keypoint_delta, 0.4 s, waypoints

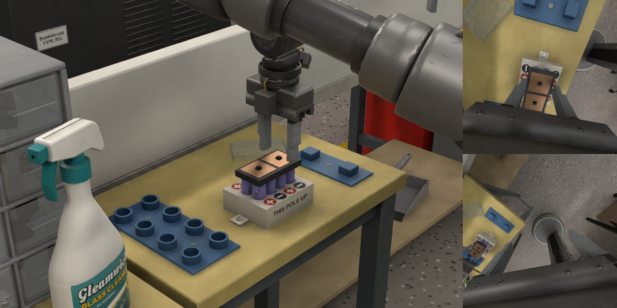R 402 372 1286, 0 100 0, 98 0 19, 110. L 70 576 1134, 0 100 0, 71 0 -71, 51. Camera 681, -1 46 89, 100 2 0

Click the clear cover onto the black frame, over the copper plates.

R500500500 L479506632484500460518502537
